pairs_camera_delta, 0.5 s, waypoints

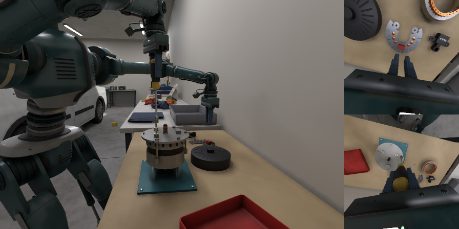R -57 -144 595, 0 98 20, -51 -18 84, 29. L 187 31 858, -1 98 19, -23 -19 95, 15. Base. Camera 327, 0 -98 -19

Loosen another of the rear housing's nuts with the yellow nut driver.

R: position x=+7 y=-30 z=-10 rotation rx=+1.5 ry=+56.7 rz=+12.3 grip=-29 | L: position x=+0 y=+0 z=+0 rotation rx=-0.1 ry=+0.5 rz=-0.2 | base forward=-1 left=+0 turn_left=+0.0
